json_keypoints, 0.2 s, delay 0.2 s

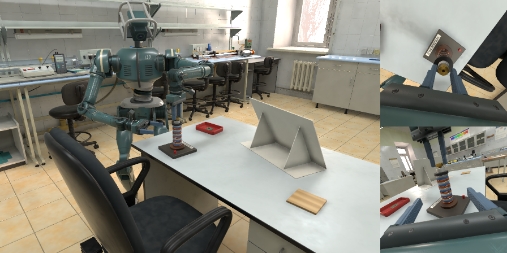R 492 96 113, 42 91 0, 91 -42 0, 110. L 542 201 192, 0 1 -100, 77 -64 -1, 33. Base. Camera 1824 99 618, -93 12 -35, 13 99 0
{"right": {"points": [441.5, -12.6, 112.8, 433.3, 123.5, 113.3, 550.8, 69.0, 113.1]}, "left": {"points": [542.1, 200.2, 312.0, 562.5, 184.3, 191.8, 521.5, 218.4, 192.1]}, "base": [0.0, 0.0, 0.000]}

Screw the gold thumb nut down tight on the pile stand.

{"left": {"points": [541.9, 199.5, 311.9, 568.0, 206.6, 192.0, 515.7, 196.0, 191.8]}, "base": [-0.1, 0.1, 0.000]}
